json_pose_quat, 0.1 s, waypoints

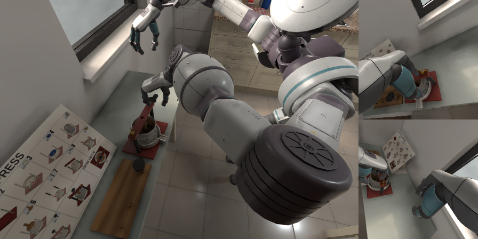R 742 -106 326, 0 0 -100, 86 51 0, 41, tips 21 27 153, 30 89 154, 6 89 154. L 691 106 184, 0 -1 -100, -100 -4 0, 28, tips 22 -24 153, 22 -89 154, 9 -54 93. Base. Camera 587 640 715, -1 -64 -77, -100 -2 2
{"right": {"position": [0.742, -0.106, 0.326], "rotation": [0.000, -0.494, -0.869, -0.003], "gripper": 0.041, "thumb": [0.021, 0.027, 0.153], "index": [0.030, 0.089, 0.154], "middle": [0.006, 0.089, 0.154]}, "left": {"position": [0.691, 0.106, 0.184], "rotation": [0.001, 0.721, -0.693, 0.003], "gripper": 0.028, "thumb": [0.022, -0.024, 0.153], "index": [0.022, -0.089, 0.154], "middle": [0.009, -0.054, 0.093]}, "base": [0.000, 0.000, 0.000]}

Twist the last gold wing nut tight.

{"right": {"position": [0.743, -0.107, 0.324], "rotation": [0.001, -0.498, -0.867, -0.003], "gripper": 0.042}, "left": {"position": [0.711, 0.092, 0.184], "rotation": [0.000, 0.710, -0.704, 0.000], "gripper": 0.029, "index": [0.021, -0.092, 0.155], "middle": [0.009, -0.055, 0.092]}, "base": [0.001, 0.000, -0.001]}
